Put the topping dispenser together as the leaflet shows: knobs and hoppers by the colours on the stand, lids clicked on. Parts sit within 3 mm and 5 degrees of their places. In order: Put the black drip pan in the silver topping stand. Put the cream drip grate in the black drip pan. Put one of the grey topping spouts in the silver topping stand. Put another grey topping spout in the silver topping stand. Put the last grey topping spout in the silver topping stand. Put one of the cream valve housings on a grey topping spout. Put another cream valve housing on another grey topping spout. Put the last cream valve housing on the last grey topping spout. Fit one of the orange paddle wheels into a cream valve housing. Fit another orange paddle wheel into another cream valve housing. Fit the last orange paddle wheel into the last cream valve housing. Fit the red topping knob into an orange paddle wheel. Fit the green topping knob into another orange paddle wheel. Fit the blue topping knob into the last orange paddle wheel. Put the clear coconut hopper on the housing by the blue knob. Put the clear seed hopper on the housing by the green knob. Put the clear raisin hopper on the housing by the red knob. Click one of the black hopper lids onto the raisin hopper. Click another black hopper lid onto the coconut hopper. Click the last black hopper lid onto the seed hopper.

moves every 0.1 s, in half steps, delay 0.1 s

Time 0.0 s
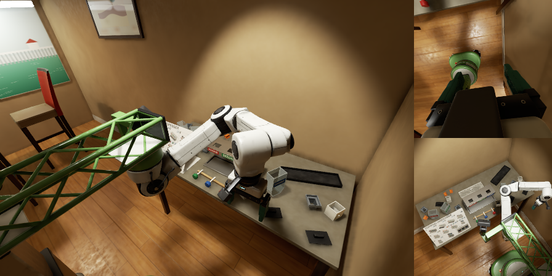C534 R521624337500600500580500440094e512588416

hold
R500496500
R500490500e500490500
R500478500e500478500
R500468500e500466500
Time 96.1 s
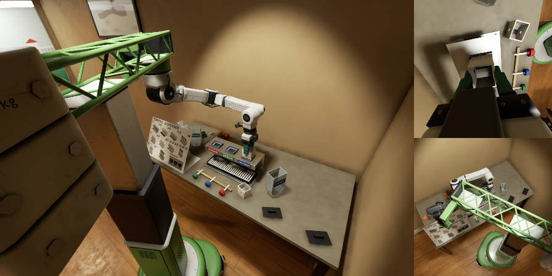C534 R548671466500600499439499421052e497608531

hold
hold
R499484499
R499454499
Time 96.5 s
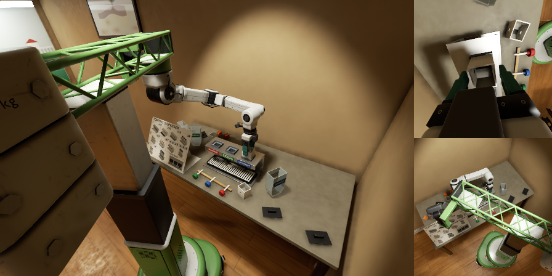C534 R548671466500600499439499421071e497608531

R500420497500504500500
R500392494500510500500e523442508
R492406473500516500500e531444496
R481460435500520500500
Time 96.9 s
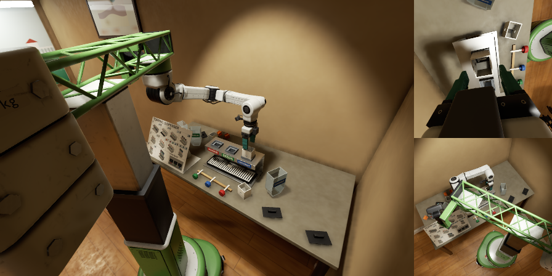C534 R548653465500600499435500424071e501598532

R473518403501520501500
R470556395501518501500
R472576402500516500500
R475592413499516499500e524546437
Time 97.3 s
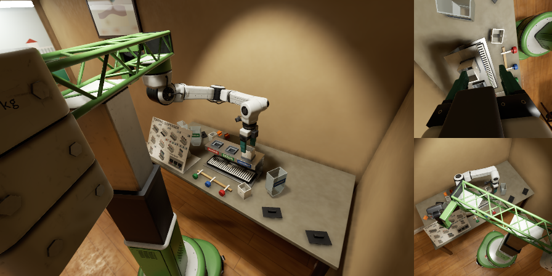C534 R543658446500600500425500434071e510604519

R478602427500516500500
R483612442500516500500
R488616461500516500500
R494610478499516499500e489546471
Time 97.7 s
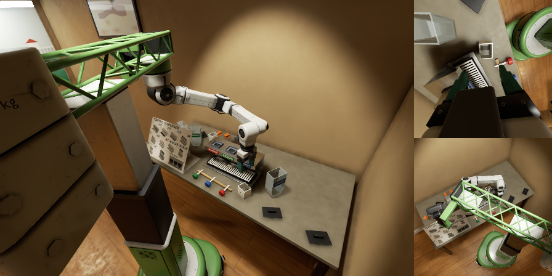C534 R539677432499600500419500442071e512612510

R497592489499512499500e490534479
R500566497499508499500
R499540499
R500516500500502500500
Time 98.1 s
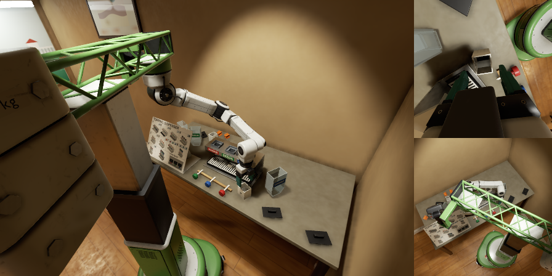C534 R538697429500600500414500449071e510621505

hold
hold
hold
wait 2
R500500500
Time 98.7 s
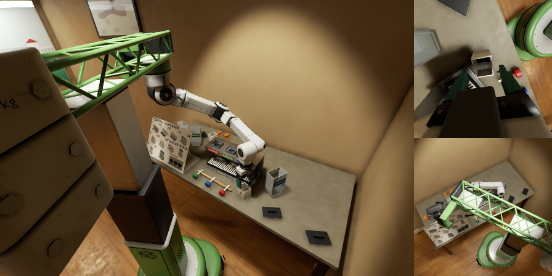C534 R538699429500600500413500450071e509622505

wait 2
R500526500501500499500
R499552501
R499556501
R500544500
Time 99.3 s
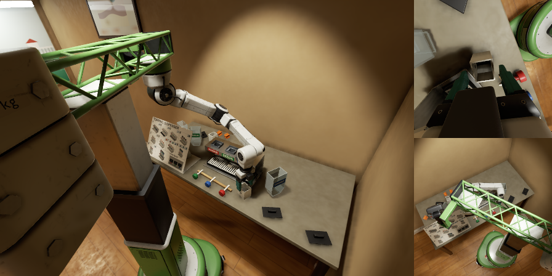C534 R538706429500600500413500450071e508624503

R500524500
hold
hold
hold
hold
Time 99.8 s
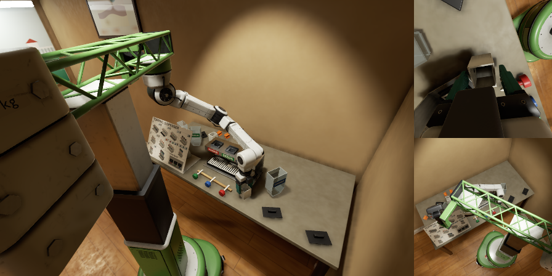C534 R538710429500600500413500450071e507627502

R500500500500500500469
hold
hold
hold
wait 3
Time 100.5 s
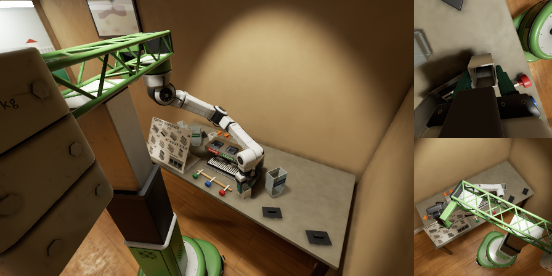C534 R538710429500600500413500450051e507627502

hold
R496484504e506488508
R490454513500498500500e505476524
R478428529500492500500e496470548
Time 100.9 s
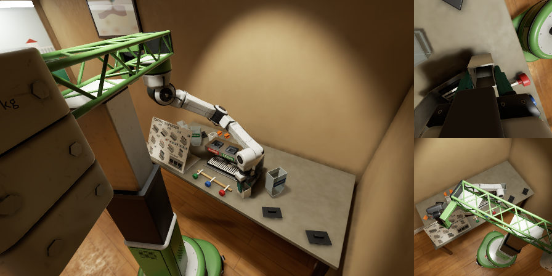C534 R537708430500600500413500450050e507626503

R460412551500488500500e481468573
R447406565500486500500e470464584
R444402571501486501500e463460586
R444404571500486503500e460458580
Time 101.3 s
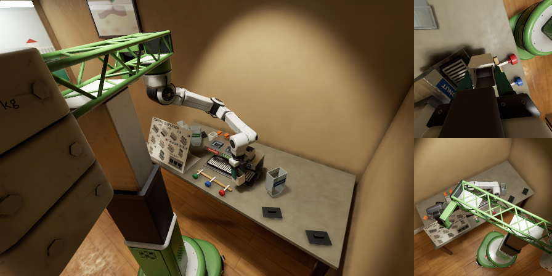C534 R527687443501600500419501442050e501617521

R444404571500484503500e455456579
R445404575501484501500e450454576
R451406578501484501500e444450574
R475420587501482501500e435450574
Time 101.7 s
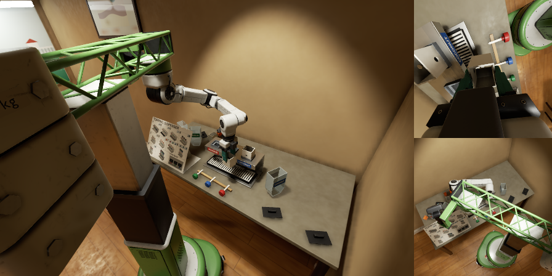C534 R516667458501600500426500433050e491607537

R511440602500482500500e428452567
R540468604499482501500e432462554
R555494593500484500500
R547516567500488500500
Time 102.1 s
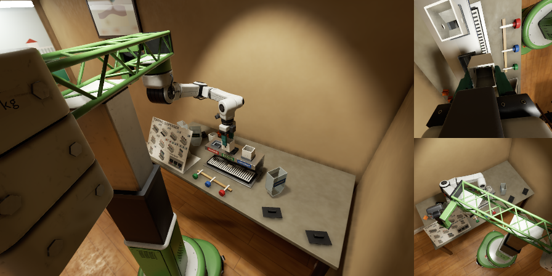C534 R520659477500600500434500425050e480600547

R528532535500490500500
R510530512
hold
R500502500
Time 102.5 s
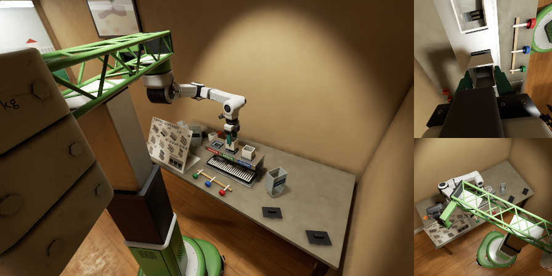C534 R526664484500600500438500421050e475602549

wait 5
R500502500
R500506500
R499510499500498500500
R499510499
